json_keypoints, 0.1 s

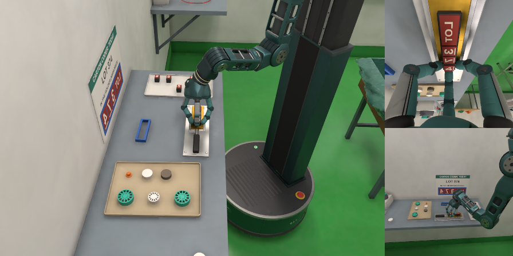R 454 42 44, 18 31 -93, -50 85 18, 19, tips 0 -23 151, 21 12 152, -6 4 151. Base. Camera 886 803 857, -34 -63 -70, -88 48 0
{"arm": {"points": [432.7, 5.4, 156.0, 464.4, 25.8, 40.4, 444.6, 59.0, 47.5], "thumb": [0.0, -22.7, 151.1], "index": [20.6, 11.9, 151.6], "middle": [-6.4, 3.7, 151.3]}, "base": [0.0, 0.0, 0.000]}

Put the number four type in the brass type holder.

{"arm": {"points": [433.7, 4.7, 166.8, 468.9, 18.0, 49.5, 440.7, 65.0, 59.6], "thumb": [0.0, -33.4, 151.7], "index": [29.3, 17.0, 152.2], "middle": [-18.4, 10.7, 151.8]}}
